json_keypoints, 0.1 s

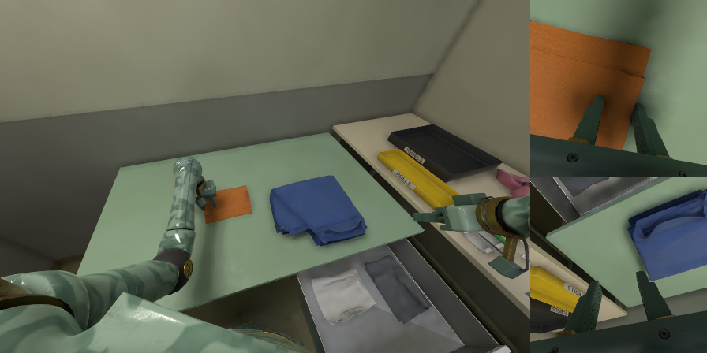R 462 -315 1028, 50 17 -85, -34 94 0, 44. L 469 350 814, 5 -8 -100, -49 87 -9, 35. Base. Head 15 46. Camera 130 20 1415, 67 18 -72, 26 -97 0
{"right": {"points": [402.3, -336.2, 1129.7, 472.6, -345.4, 1027.7, 451.1, -285.3, 1027.5]}, "left": {"points": [463.2, 359.1, 934.0, 455.2, 373.8, 812.0, 482.4, 325.9, 816.9]}, "base": [0.0, 0.0, 0.000], "head": [0.261, 0.804]}

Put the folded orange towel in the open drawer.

{"right": {"points": [402.7, -336.0, 1129.7, 472.9, -345.2, 1027.7, 451.5, -285.1, 1027.5]}, "left": {"points": [463.4, 359.6, 933.1, 456.0, 372.8, 811.2, 482.2, 326.7, 816.2]}}
